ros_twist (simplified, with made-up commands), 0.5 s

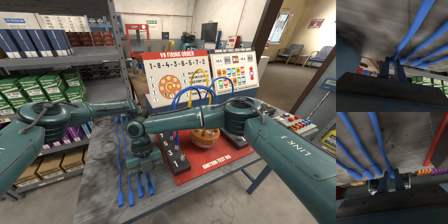R 314 46 906, -49 -16 -86, 33 -94 -1, 14. L 744 194 906, 67 22 -70, -32 95 0, 14. Base. Camera 119 -4 1340, 83 -4 -55, -5 -100 0

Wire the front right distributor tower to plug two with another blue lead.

right_twist: {linear: {x: 0.005, y: -0.089, z: 0.150}, angular: {x: 0.11, y: -0.27, z: 0.08}}
right_gripper: {position: 0.000}
left_twist: {linear: {x: -0.070, y: -0.011, z: 0.081}, angular: {x: -0.12, y: 0.26, z: 0.45}}
left_gripper: {position: 0.000}
cmd_vel: {linear: {x: 0.000, y: 0.000}, angular: {z: 0.000}}
